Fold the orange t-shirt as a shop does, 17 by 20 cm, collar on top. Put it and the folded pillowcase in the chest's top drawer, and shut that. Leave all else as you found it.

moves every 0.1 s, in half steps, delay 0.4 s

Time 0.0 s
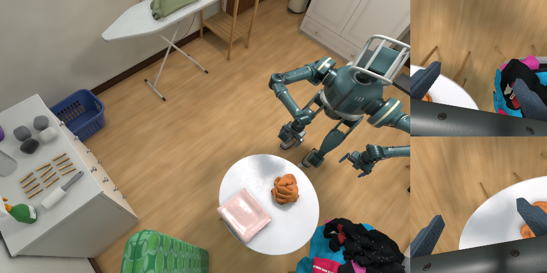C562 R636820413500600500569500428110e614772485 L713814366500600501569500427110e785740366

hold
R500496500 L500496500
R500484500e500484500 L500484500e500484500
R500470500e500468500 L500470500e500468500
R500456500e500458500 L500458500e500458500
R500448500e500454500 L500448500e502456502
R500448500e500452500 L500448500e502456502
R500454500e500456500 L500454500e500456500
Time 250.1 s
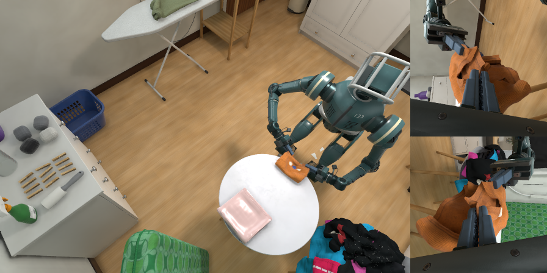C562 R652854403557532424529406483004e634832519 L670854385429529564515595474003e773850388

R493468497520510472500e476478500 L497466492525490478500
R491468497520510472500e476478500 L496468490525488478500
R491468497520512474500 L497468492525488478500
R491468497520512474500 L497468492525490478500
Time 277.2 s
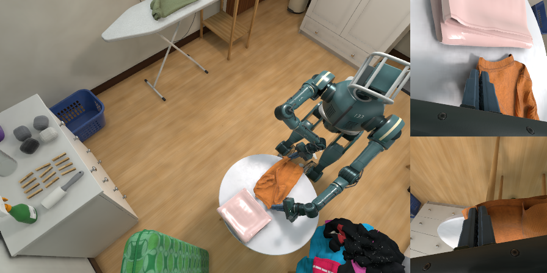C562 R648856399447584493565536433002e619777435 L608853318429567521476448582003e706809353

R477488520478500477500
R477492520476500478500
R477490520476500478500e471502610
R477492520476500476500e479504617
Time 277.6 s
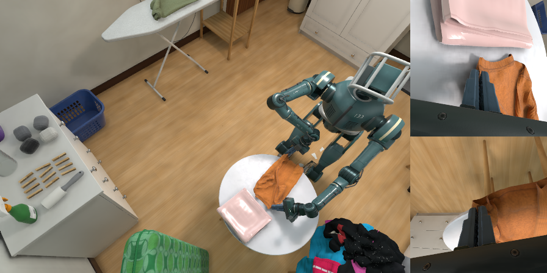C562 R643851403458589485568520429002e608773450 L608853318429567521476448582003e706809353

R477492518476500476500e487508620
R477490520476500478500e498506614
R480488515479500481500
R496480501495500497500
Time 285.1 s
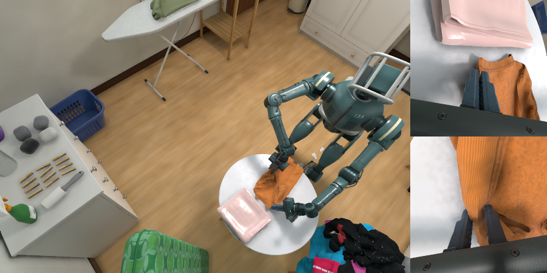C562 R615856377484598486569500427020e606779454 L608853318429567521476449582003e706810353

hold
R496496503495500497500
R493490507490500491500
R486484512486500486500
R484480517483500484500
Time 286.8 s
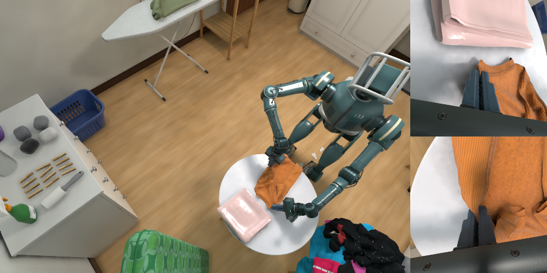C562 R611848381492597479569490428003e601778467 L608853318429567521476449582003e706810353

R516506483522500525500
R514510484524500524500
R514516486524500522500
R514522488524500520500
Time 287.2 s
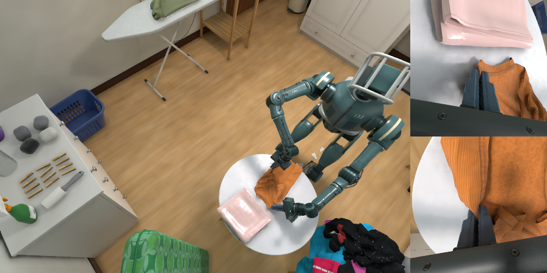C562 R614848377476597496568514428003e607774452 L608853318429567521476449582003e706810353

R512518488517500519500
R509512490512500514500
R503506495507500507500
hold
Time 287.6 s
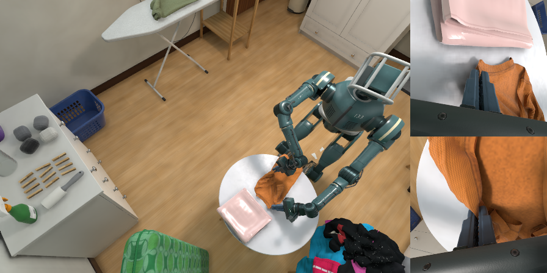C562 R618851374460591512564537433003e617775437 L608853318429567521476449582003e706810353

hold
hold
R497502505
R493506509
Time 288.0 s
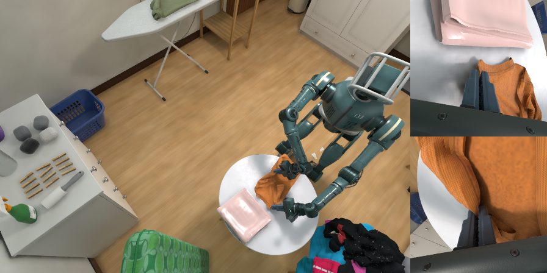C562 R619853372453586519561547436003e624778429 L608853318429567521476449582003e706810353

R491508510
R491506510
hold
R498502502
hold
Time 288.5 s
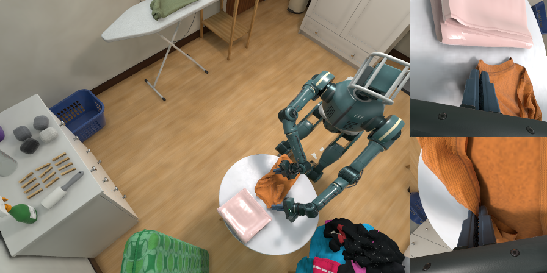C562 R618853373453586519561547436003e623778430 L608853318429567521476448582003e706810353

hold
hold
R502498498500500500521
R503496495
hold
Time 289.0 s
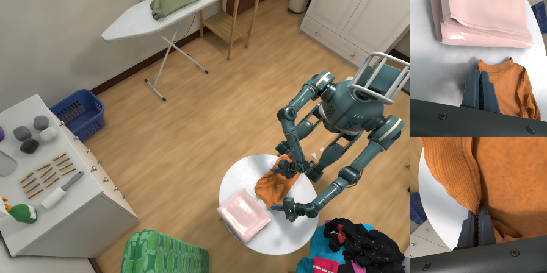C562 R617854374453586519561547436003e622778431 L608853318429567521476449582003e706810353

hold
hold
hold
hold
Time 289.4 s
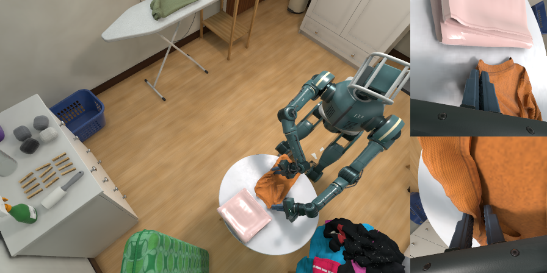C562 R618854374453586519561547436022e623778430 L608853318429567521476449582003e706810353

R506488497
R509474492500500500508
R508462487498500498500e504476497
R499458482493500495512e497472505
R478464479484500488500e479476522
R456472479477500483517
R444476481473500482500
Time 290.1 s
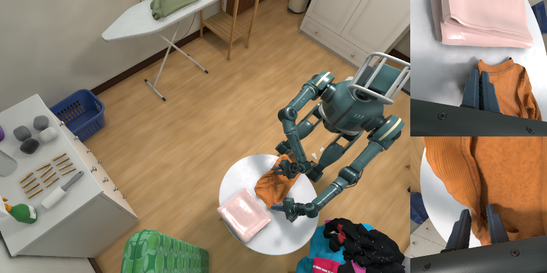C562 R619851373453586519561547436024e623777430 L608853318429567521476449582003e706810353

R446476478473498482510
R447482476473498482500
R447490474472500480500
R448498470472500480500
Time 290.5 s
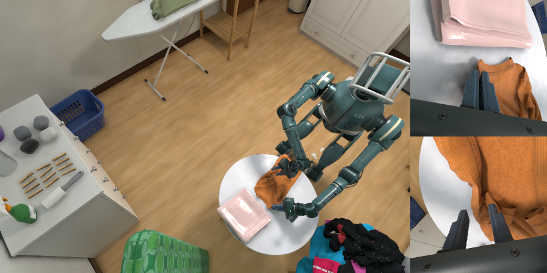C562 R615844369460591510564536432035e619772434 L608853318429567521476448582003e706810353

R451504463473498482503
R453508461473498482500e492524513
R455510463475500482500e497526509
R463506470477500485500e498524502
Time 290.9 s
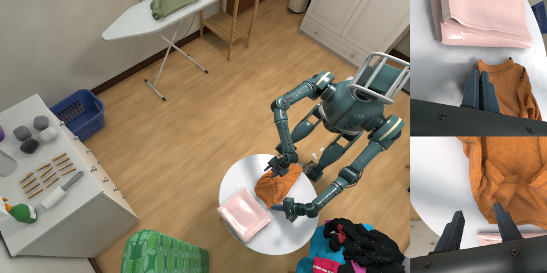C562 R603840364473596491568512427045e612773443 L608853318429567521476448582003e706810353

R474506478484500490500e502518498
R484502488491500495500 Le498496500
hold
hold
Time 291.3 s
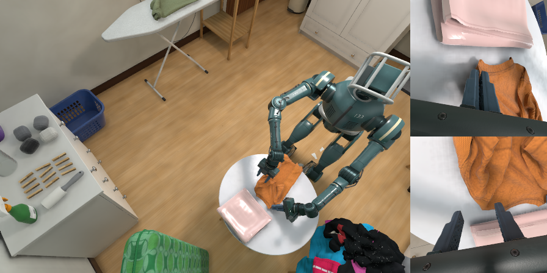C562 R593841356486595472568489428048e610778446 L608852318429567521476449582003e706810353

hold
hold
hold
R499508494
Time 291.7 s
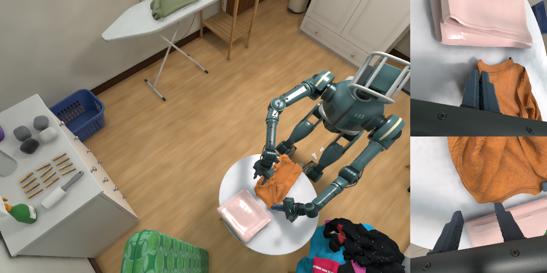C562 R589842353491593465568480429048e610781446 L608853318429567521476449582003e705809353

R496518490502500502500
R495532485
R493538481503500504500
R493544483
R496544488502500502500
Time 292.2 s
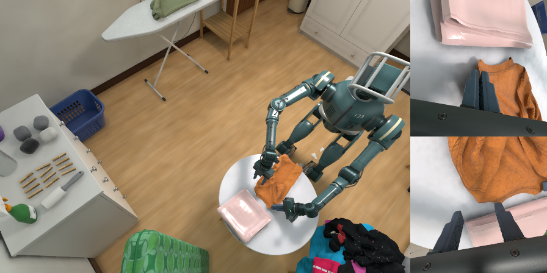C562 R589842353490593465567480429048e611782445 L608852318429567521476449582003e705809353

R497538494
R500526498
R500514500
hold
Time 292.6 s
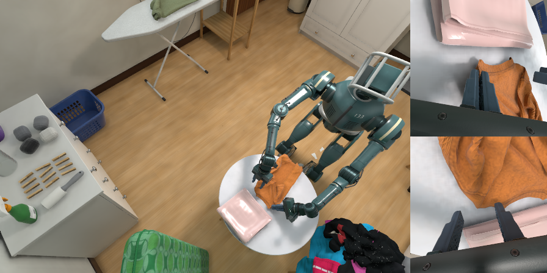C562 R588850349489594466568482429048e616786439 L608853318429567521476449582003e705809353

hold
R502504498507500507496
R503506495512500512485
R507504493507500507500
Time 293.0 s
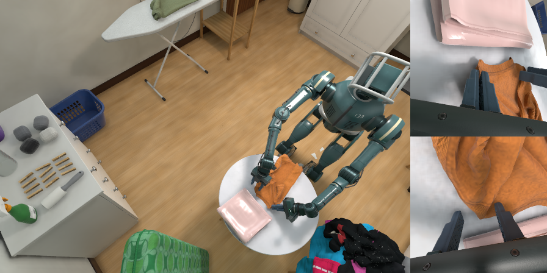C562 R588856349489594467568483429048e618790437 L608853318429567521476449582003e705809353

R509502492498500498485
R509502492493500493500
R509502492490500491490
R509502490488500488490
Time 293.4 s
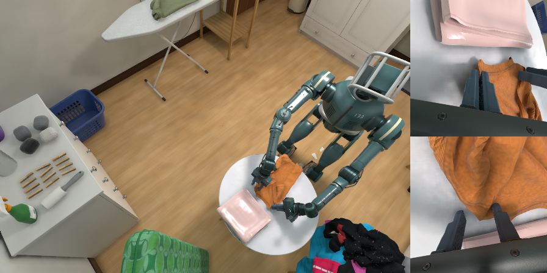C562 R588856349486594470568488428041e621789434 L608853318429567521476449582003e705809353

R507502493486500486493
R507502493486500486494
R507500493488500488500
R505500493492500491500
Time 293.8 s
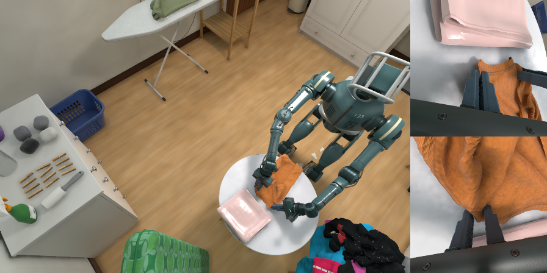C562 R590856347487594469568486428017e620790434 L608852318429567521476449582003e705809353

hold
hold
R500500500
hold
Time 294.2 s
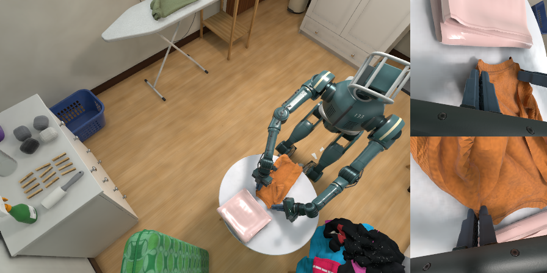C562 R591856345496591459566472430005e618792438 L608852318429567521476449582003e705809353

R500500500498498500500 L500498500
R500492502496494501500e488490512 L500492500498504502500
R500482502494488501500 L502484502495510505500
R501468504490480502500 L502474502491516508500
R503462504488472502500 L505466503489522510500
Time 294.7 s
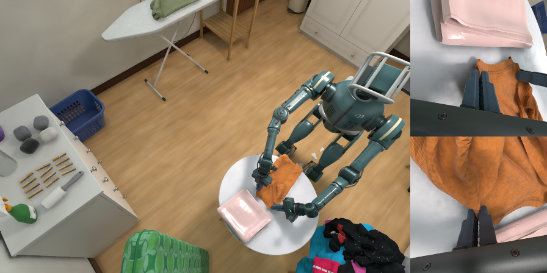C562 R592856345498591458566470431005e618792438 L608852318429567521476448582003e705809353

R501460506486470502500 L505462505490524512500
R505460507486470502500 L507462507490524512500
R508460509484472503500 L510464509488524514500
R510460511484472503500 L512466510488522514500
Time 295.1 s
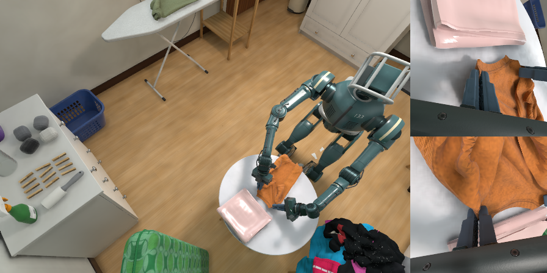C562 R592852345502588453573467440005e615791441 L608849319428565524485452586003e706810353

R510464513484472503500 L512468512488522514500
R510464513482472503500 L512466514488522514500
R511466516483474505500 L515468516488522514500
R513466518481474505500 L517470517490522514500
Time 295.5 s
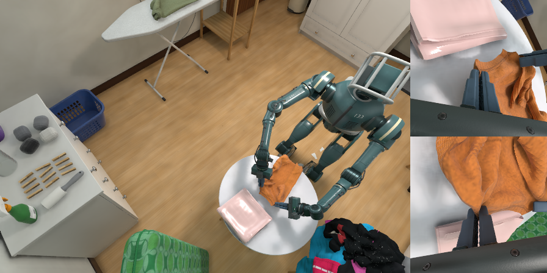C562 R593843347511583445584463461004e610790448 L610840320427560532505459591003e708809351

R515466518481474505500 L519472519490522516500
R515468520480474503500 L520470521488520516500
R518468521481474507500 L522472523486520516500
R520470523481476509500e488502538 L524472524486520516500
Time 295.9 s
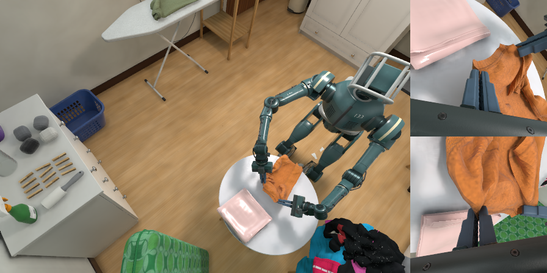C562 R595835350520576438591462484004e607791455 L613834324426556538524468592003e711812350

R522470525482476511500 L527474528484520517500
R523470527482476513500 L528474532484520517500
R525472528482476513500 L528476534484518517500
R527476530482478513500 L530478534484518517500
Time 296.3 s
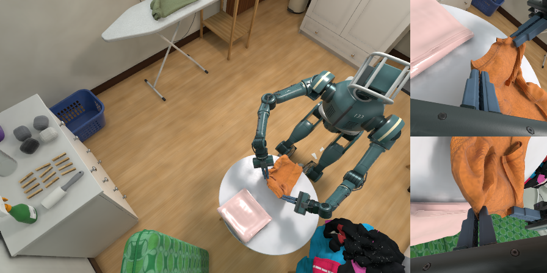C562 R599828354529567432594466507004e604793463 L617827328426551544540481590003e715816350

R527478530482478515500 L532480535483518519500e533522501
R528480532480478515500 L532482535483518519500e533522501
R529484532480478515500 L532486537483518519500
R530488534480478515500 L534490537483518517500
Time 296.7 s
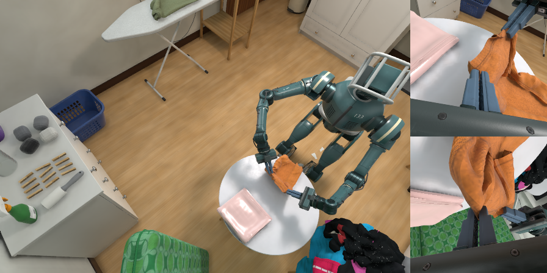C562 R604822360535561429594477527004e602793472 L623822335426547548553497585003e720822350

R530490534480480515500 L534492537483518517500
R528494534480480513500 L534494537485516519500
R523496527484484511500 L528494532488514516500
R517496519489488510500 L520496523492510511500
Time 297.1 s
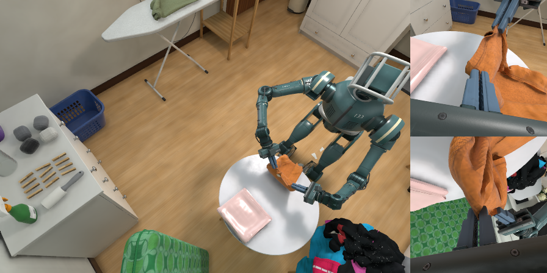C562 R610819367540555426590493543004e602796480 L630819343426544552563515576003e727827351

R510498511495494505500 L510498513495506505500
hold
hold
L500500498
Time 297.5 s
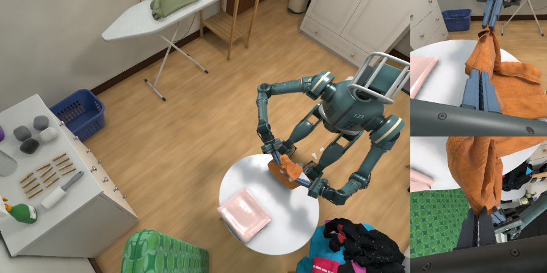C562 R616817373544549425584508554004e602799488 L637817350427540555567531567003e733832354

hold
hold
hold
hold
hold
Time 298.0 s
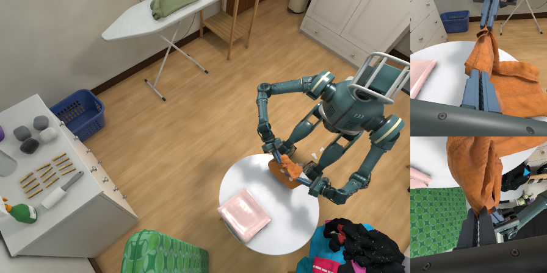C562 R616817374545549425583509555004e602799490 L638817351427540556568532566003e734833354

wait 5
R505500505497496505500 L507500507497504505500
R512502512491492508500 L515502516491506508500
R518504521488490512500e503502528 L522504525488508512500
R523504529486488514500 L527504530486512514500
R525504530484486517500 L529504532484512515500
R525506530484486517500 L532506533484512515500
R525508528485486519500 L530508534484512515500
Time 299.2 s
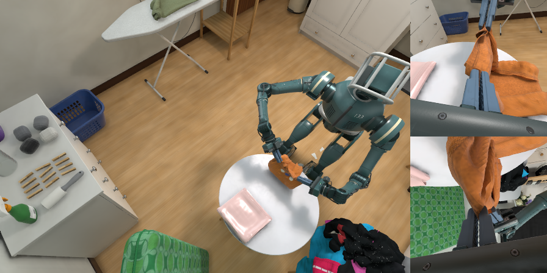C562 R618817375545548425581513557004e603800491 L639818352427540556569536563003e735834354

R525512528485486519500 L529512532482512515500
R525514528485486519500 L529514532482512515500
R525514528487488518500 L529514532482510515500
R523516527487488520500 L527514530482510515500
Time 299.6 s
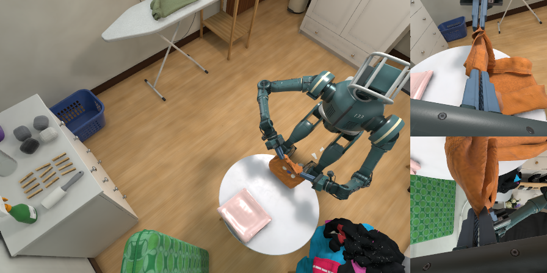C562 R623818381547545424573529562004e604801498 L645819359428538557568550553003e741838357

R522518525485488521500 L527518528482510515500
R520522525485488519500 L525522528482512515500
R522522525487486518500 L525522528482512515500
R520522523487486520500 L525522526482510515500
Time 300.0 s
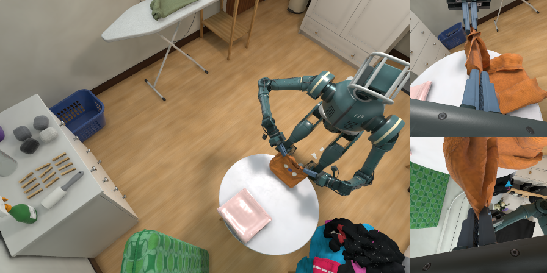C562 R628821387548543424562545564004e606803504 L651821366428537558566564540003e748842361

R520524521485488521500 L522524525482510515500e529514530
R518528521485488519500 L520526523483510517500
R515528520487488518500 L520526521483510517500
R515528518487488518500 L519528519482510515500
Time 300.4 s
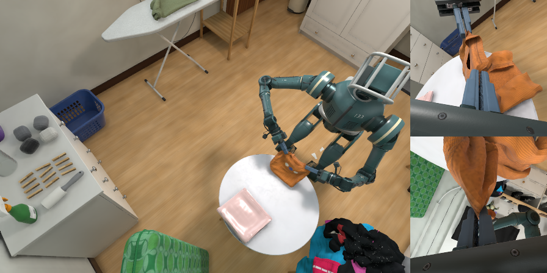C562 R632825392549542423550558564004e608805510 L656825371428537559561574528003e755844365

R515528516485488521500e509504517 L517528519482510515500
R515530516485488521500 L515532518482510515500
R512532514485488521500 L515534516482510515500
R510534513485490519500 L512534514482510515500
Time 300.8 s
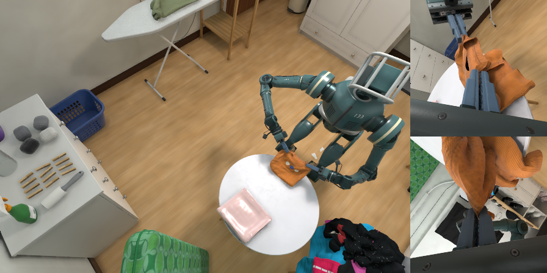C562 R636831397550541423533573560004e611806515 L661831377428536559552585512003e762847371

R508534511485490519500 L512532512482510515500
R508534509487488520500 L510532511482510515500
R505534505487488520500 L508536509482510515500
R505534505485488519500 L505536505482510515500
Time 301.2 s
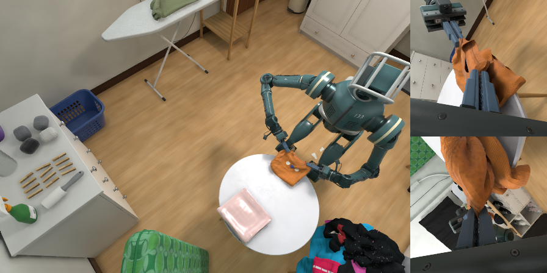C562 R639837400550540423517583554004e613808518 L665838381428535560542591497003e767848376

R503534506485490519500 L505534505482510515500
R503528504488492516500 L505528503486508512500
R502520502492494511500 L502520502489506510500
R502512500495496507500 L500510500
